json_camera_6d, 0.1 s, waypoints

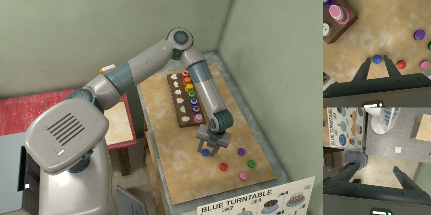R 183 447 369, -7 59 81, 24 79 -56, 128. L 202 198 1109, -7 58 81, 94 31 -15, 52. Base. Camera 1888, 6 -59 -81
{"right": {"position": [0.183, 0.447, 0.369], "rotation": [0.968, -0.159, 0.195, 0.243, 0.795, -0.556], "gripper": 0.128}, "left": {"position": [0.202, 0.198, 1.109], "rotation": [0.342, -0.749, 0.567, 0.937, 0.314, -0.150], "gripper": 0.052}, "base": [0.000, 0.000, 0.000]}

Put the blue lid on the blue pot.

{"right": {"position": [0.183, 0.447, 0.369], "rotation": [0.968, -0.159, 0.194, 0.242, 0.794, -0.557], "gripper": 0.128}, "left": {"position": [0.202, 0.200, 1.112], "rotation": [0.334, -0.752, 0.568, 0.940, 0.306, -0.148], "gripper": 0.030}, "base": [0.000, 0.000, 0.001]}
